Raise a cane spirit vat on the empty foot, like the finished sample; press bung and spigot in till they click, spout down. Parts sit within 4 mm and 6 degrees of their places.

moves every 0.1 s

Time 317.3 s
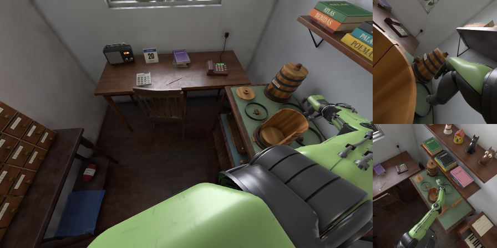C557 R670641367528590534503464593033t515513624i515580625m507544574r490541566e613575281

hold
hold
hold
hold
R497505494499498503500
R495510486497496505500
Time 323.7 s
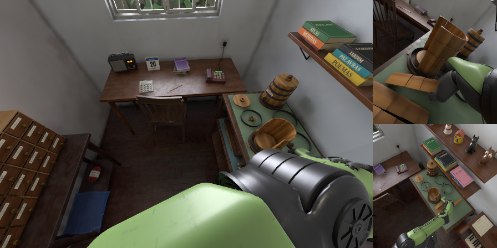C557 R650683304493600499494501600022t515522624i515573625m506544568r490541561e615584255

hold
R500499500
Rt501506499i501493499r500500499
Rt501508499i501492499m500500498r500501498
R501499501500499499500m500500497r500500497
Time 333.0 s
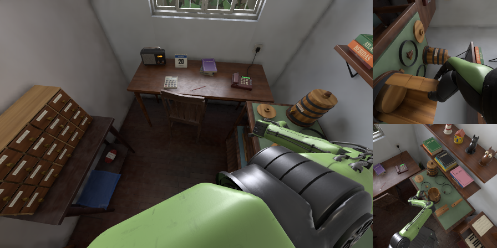C557 R633655326572557460550497587020t515523624i515571625m506545563r490543556e613585268

R509501490498504497500
R508502496
R504502499500501499500
R501501500
hold
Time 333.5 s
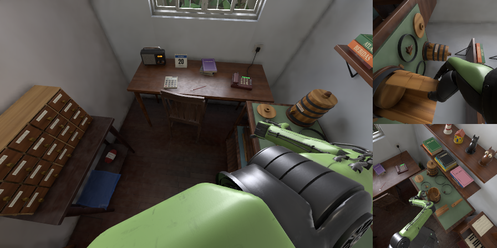C557 R636656324572555457553497585020t515523624i515571625m506545563r490543556e612586268

hold
hold
hold
hold
hold
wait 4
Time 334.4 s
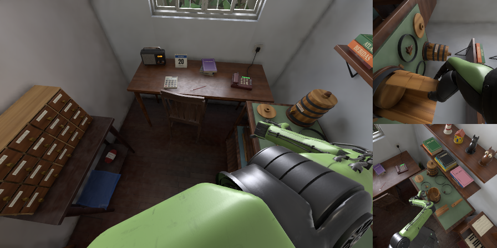C557 R636656324572555457553497585020t515523624i515571625m506545563r490543556e612586268

R499500500500501500500
R500501500499501500500
R500502501
R500502501499501500500
R500503500499501500500
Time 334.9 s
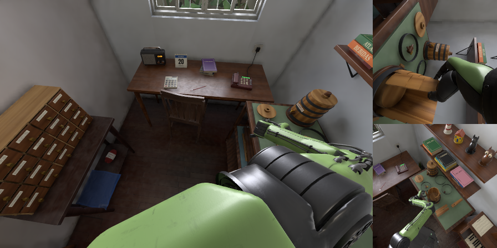C557 R636657324571555455554499584020t515523624i515571625m506545563r490543556e612588268

R500504500500501501500
R501505500
R501505500501500501500
R501505500501501501500
R502505500501501501500
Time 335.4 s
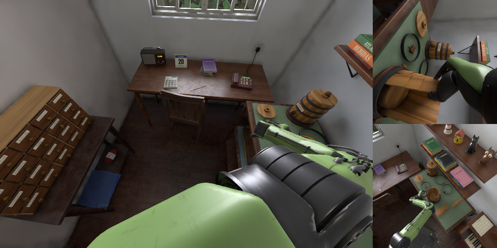C557 R637660324569557454556500583020t515523624i515571625m506545563r490543556e611590267

R502505500501501501500
R502504500501502501500
R501504500
R501505500501501501500
R502505500
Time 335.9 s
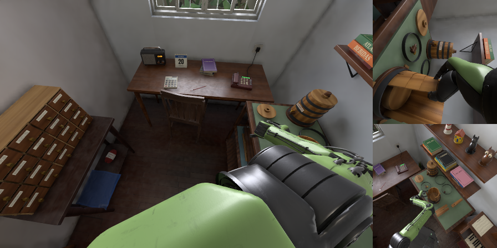C557 R638662324566559454558499582020t515523624i515571625m506545563r490543556e610591267

R502504499
R501502500500500500500
hold
R499500500
hold
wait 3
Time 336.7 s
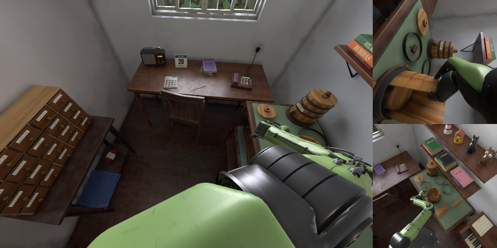C557 R639663324566559454558500582020t515523624i515571625m506545563r490543556e609592267

hold
R500500501
R501500502
R502500502501500500500
R502500502
R502499502
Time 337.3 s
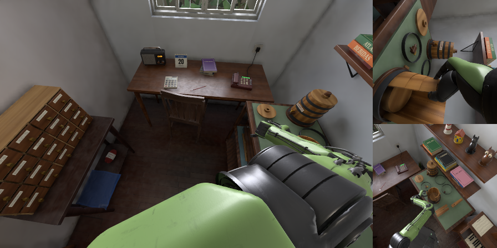C557 R640663325566560454558499582020t515523624i515571625m506545563r490543556e609592267

R502499503
hold
R500499500
R499499499
R498499498
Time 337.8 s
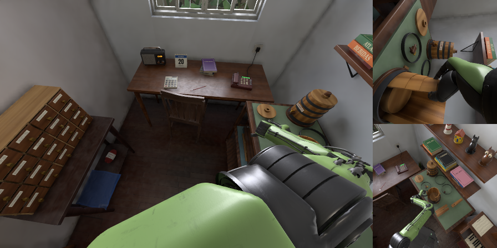C557 R640663326566560454558499582020t514523624i515571625m506545563r490543556e609592268

R498499498
R498499498
hold
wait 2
Rt503517496
hold
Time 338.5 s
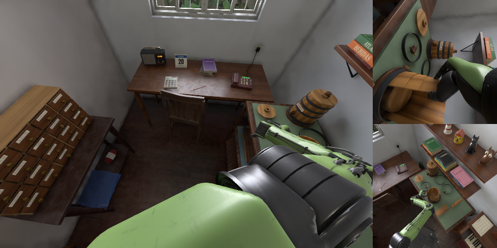C557 R639663325566560454558499582020t515523624i515571625m506545563r490543556e609592267

hold
Rt501509498i501492498
Rt499500500i500500501
Rt499498500i500502500
Rt499497500i500502500
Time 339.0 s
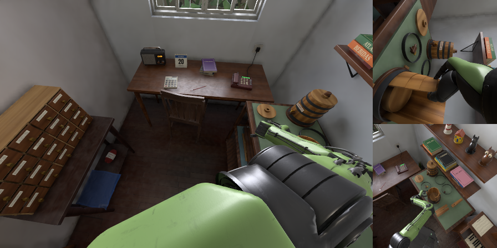C557 R639663325566560454558499582023t515521625i515573626m506545563r490543556e609592267

Rt500496500i500503500
Rt500492500i500507500m500499503r500499502
Ri500506500m500500506r500499505
Rm500500506r500499506
Rt500499500m500500506r500499506
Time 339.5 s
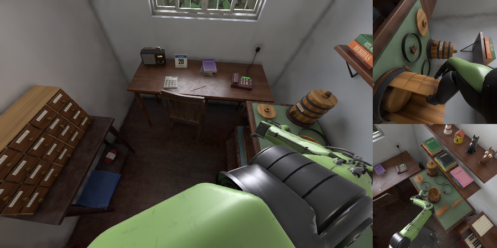C557 R639663325566560454558499582034t515513625i515580625m506544569r490541561e609592267

Rm500499505r500499505
Rm500499504r500499504
Rm500500503
hold
hold
R496498502
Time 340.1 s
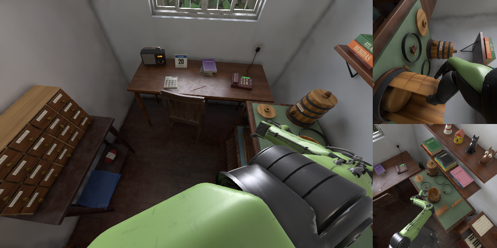C557 R639663325566560454558499582034t515513625i515580625m506544574r490540566e609592267

R491493506500501500500
R490489513500499499500
R495488519499493500500
R500486526498488499500
R503484531498485499500
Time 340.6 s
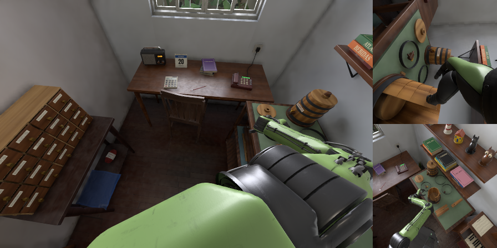C557 R637657334570559459550500587034t515513625i515580625m506544574r490540566e610590271

R503483533499484499500
R502483533498483498500
R501482532498483498500
R500482532499483498500
R499482531499483498500
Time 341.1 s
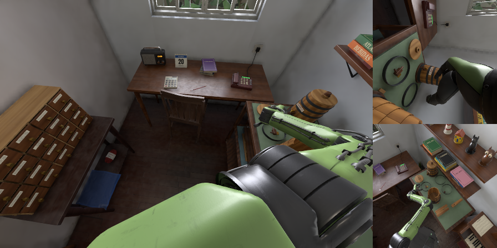C557 R638648353581556482521502598034t515513625i515580625m506544574r490540566e612581276

R498482531499483497500
R498482531499483497500
R499482530499483497500
R501483528499484498500
R504485526499485498500
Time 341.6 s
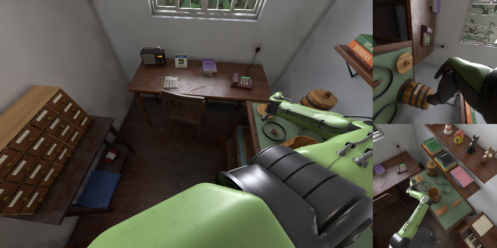C557 R638638370586551507489505599034t515513625i515580625m506544574r490540566e614572282

R508489521499488499500
R510492515500491500500
R508494509500494500500
hold
hold
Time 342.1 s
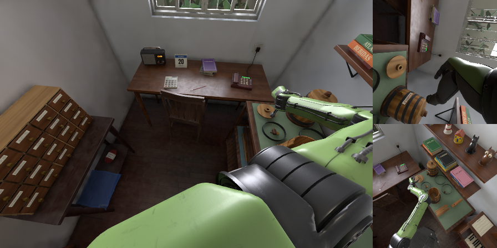C557 R642634378584551519474506596034t515513625i515580625m506544574r490540566e614566284

hold
B500500497
R500500500 B500500487
B500500473
R502500499 B500500459
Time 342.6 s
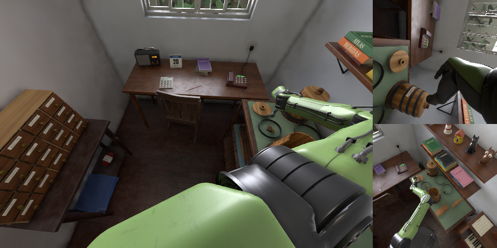C557 R642634378584551519475506597034t515513625i515580625m506544574r490540566e613566286

R502500498 B500500448
B500500438
R500499499 B500500432
R500499499 B500500428
B500500427
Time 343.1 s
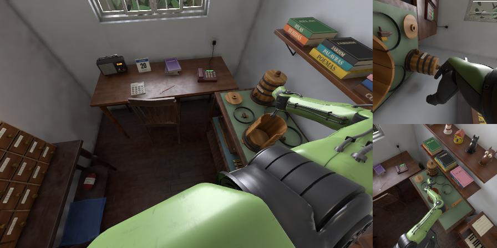C557 R642634378584551519475506597034t515513625i515580625m506544574r490540566e612565288

B500500430
B500500435
B500500442
B500500451
B500500463
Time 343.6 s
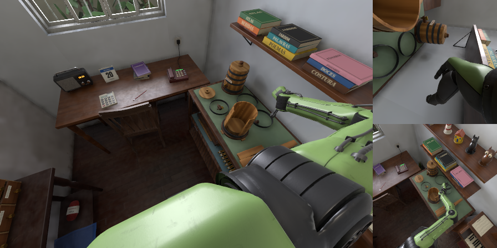C557 R642634378584551519475506597034t515513625i515580625m506544574r490540566e613565286

R498499501 B500500477
hold
R498500501
R498500501
hold
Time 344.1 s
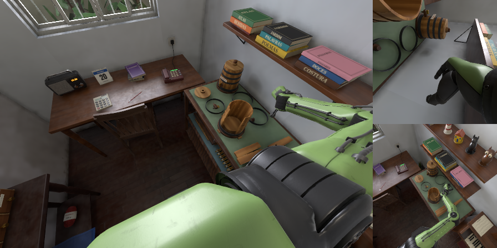C557 R642634378584551519475506597034t515513625i515580625m506544574r490540566e614566284

hold
hold
R500501500
R499504500e500504500
R499509500e500507501
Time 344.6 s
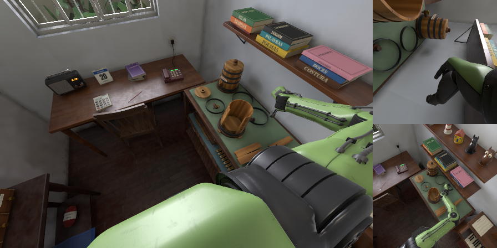C557 R642634378584551519475506597034t515513625i515580625m506544574r490540566e614566284

R500514500e500513501
R500518500e500518500
R500522500e500524498
R500526500e499531497
R500527500e499534496
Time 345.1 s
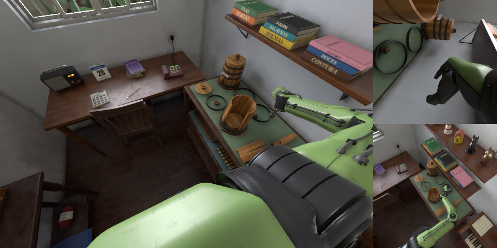C557 R642635378584551519475507597034t515513625i515580625m506544574r490540566e614567284

R500525500e499529498
R500522500e500522500
R500521500e500522500
R499522500e500523500
R500522500e500522500
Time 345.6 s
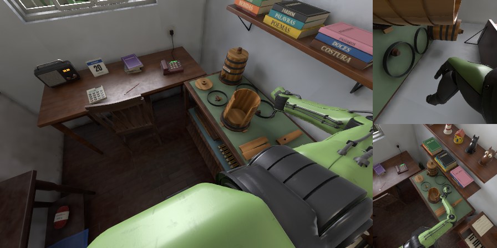C557 R642636378584551519475507597034t515513625i515580625m506544574r490540566e614569283

R500521500e500521500
R500522499e500521500
R499522499e500522500
R499521500e500521500
R500523500e500524499
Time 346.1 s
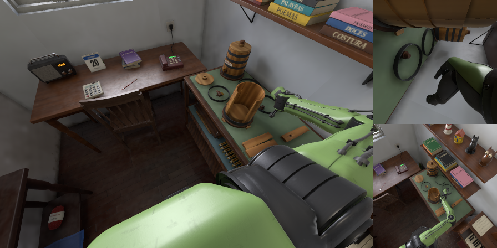C557 R642635378584551519475507597034t515513625i515580625m506544574r490540566e614568283

R500523499e500523500
R500522499e500522500
R500521500e500522500
R500522500e500523499
R500522500e500522500
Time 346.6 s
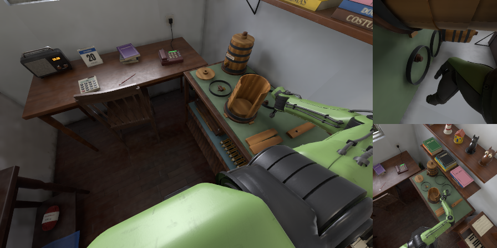C557 R642635378584551519475507597034t515513625i515580625m506544574r490540566e614568283

R500522499e500522500
R499521499e500519501
R499517500e501512503
R500512500e501507504
R500508500e500506501
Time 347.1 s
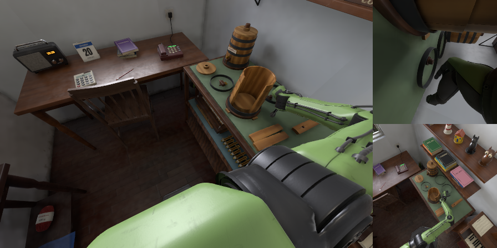C557 R642634378584550519475506597034t515513625i515580625m506544574r490540566e614566284

hold
hold
hold
hold
R506500501500498501500
R514499503499496501500
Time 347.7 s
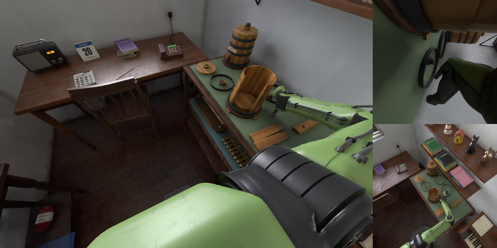C557 R643634378584551520473506596034t515513625i515580625m506544574r490540566e614565285

R524499503499496502500
R534500500498496504500
R542500495498496506500
R545500489498497508500
R543500483498498510500
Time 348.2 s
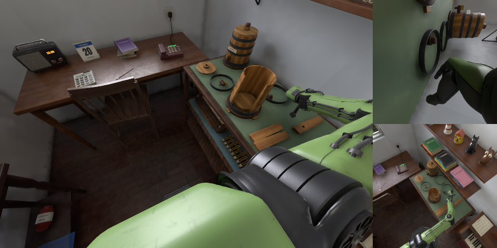C557 R662634377577559524466507594034t515513625i515580625m506544574r490540566e614561286

R537499478498498512500
R530499474497498513500
R523499470497497514500
R517500467496498516500
R511500465495498516500
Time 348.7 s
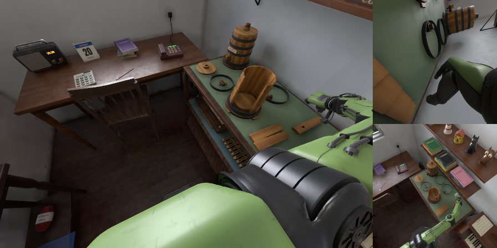C557 R677635362558578523461502592034t515513625i515580625m506544574r490540566e615563284

R506499467495498514500
R502499470495499513500
R500499475496500510500
R499499482497500507500
R499500490
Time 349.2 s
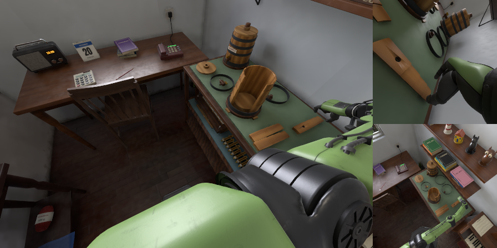C557 R678634347539590518458500591034t515513625i515580625m506544574r490540566e616564282

hold
hold
hold
hold
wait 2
R499504501500500499500t500502500i500499500
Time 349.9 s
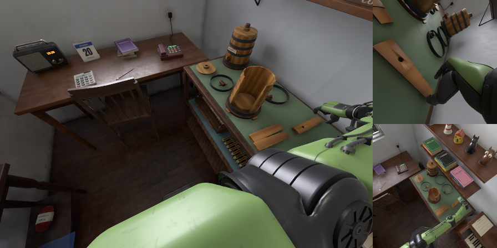C557 R678635346539591517459500591034t515513625i515580625m506544574r490540566e616564281

R499509501500500498500t500506499i500494499m500500499
R500514501501500497500t500503500i500497500m499500500
R500516500502500496500t500504500i500496500
R499514500502500496500t501510499i501491499m500500498r500500498
R499511500501500496500t500503500i500496500m501500500r500500501
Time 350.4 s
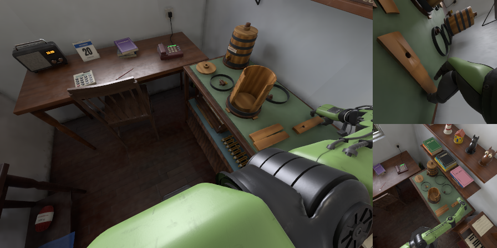C557 R678642346544588519459501591025t515520624i515574625m506544574r490540565e616567279

R499508500501500497500t500498500i500501500r500500501
R500507499501500498500i499505501m500500502
Rt501496500i499504500
Rt501499500
hold
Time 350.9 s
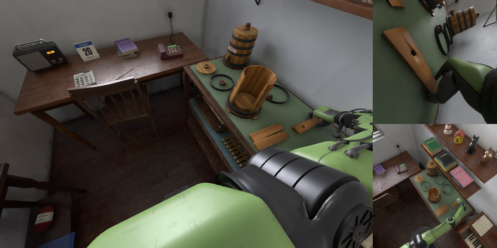C557 R678644347547586520459501591027t515517624i515575625m506544574r490540566e616569278

Rt500501500
Rt500505500i500498501
Ri500496500
Rt500505500
Rt500499500
R500501500t501504500i501495500m500500499r500500499
Rt501504499m500500497r500500497
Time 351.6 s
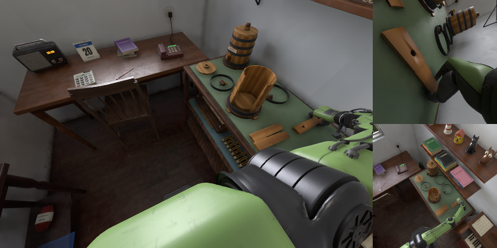C557 R678644347547586520459501591023t515520624i514573625m506544574r490540566e616569278

hold
Rt501505499i501495499m500500497r500500497
Rm500500497r500500497
hold
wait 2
R500498499e500496499
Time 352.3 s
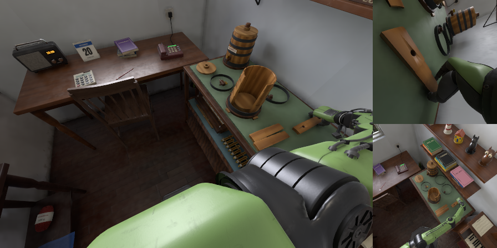C557 R678644347547586520459501591023t515521624i515573625m506544569r490540561e616569278

R500491499e500490499
R500483500e500483500
R499476500e500479501
R499472499e500476502
R499473499e500476501
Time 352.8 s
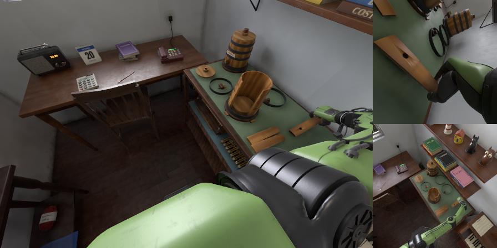C557 R678643347547586520458501591022t516521624i515573625m506544569r490540561e616568278

R499477499e500478500
R499478499e500479500
R498477499e500478500
R498477499e500478500
R499476499e500478500
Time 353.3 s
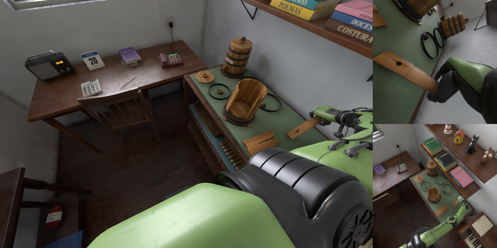C557 R678643347546586520458501591022t516521624i515572625m506544569r490540561e616568278

R499477499e500478500
R499478500e500479500
R498481500e500480499
R499487499e500485498
R499494499
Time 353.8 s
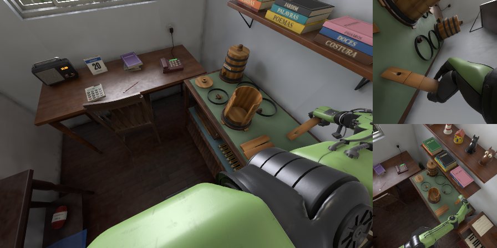C557 R678644346547586520459501591022t516521624i515572625m506544569r490540561e616569278

hold
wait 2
R500499500
Rt500506499i501494499m500500499r500501500
Rt500511498i501489498r500501499
Rt501517496i502483496m500500497r500501498
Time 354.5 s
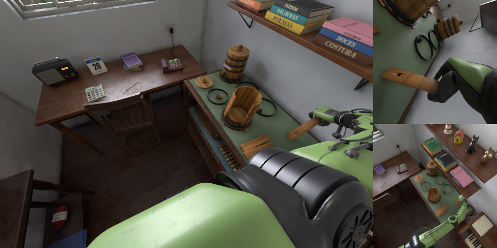C557 R678644346547586520459501591021t516522624i515571625m506544568r490541560e616568278

R498498499500500502500t501518496m500500497r500501497
R496497498499500504500m500500497
R495493498498500505500m500500497r500501498
R494489499497499506500m500501498r500501498
R497482500497497504500
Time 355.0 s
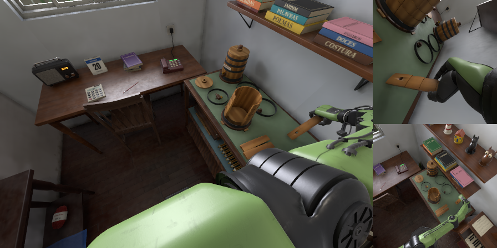C557 R676641346539590518457501590020t515523624i515571625m506544564r490543557e616566279

R501477501497495501500
R502482499498496500500
R502489497499498500500
R502495497
R500498498
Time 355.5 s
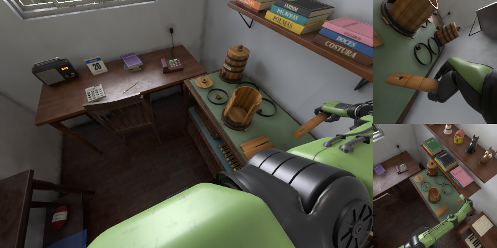C557 R677634345538591517453503588020t515523624i515571625m506545564r490543556e616564282

R499499499500500500500
hold
hold
hold
hold
